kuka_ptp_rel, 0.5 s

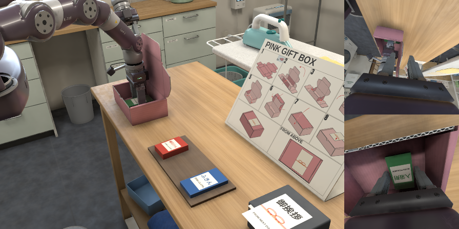R joints -31 88 -9 56 0 45 36, 519 87 18, -1 0 -100, 9 100 -1, 66. L joints 19 75 -12 59 -145 -76 53, 585 238 202, -3 -60 -80, 100 -7 2, 35. Torso joints 788. Base. Camera 122 -992 596, 39 78 -50, 87 -48 -7

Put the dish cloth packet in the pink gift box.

R: PTP_REL {A1 0.97, A2 -14.13, A3 1.35, A4 12.88, A5 0.00, A6 -0.12, A7 -0.97}
L: PTP_REL {A1 -0.03, A2 -0.10, A3 0.02, A4 0.15, A5 0.01, A6 0.08, A7 -0.02}
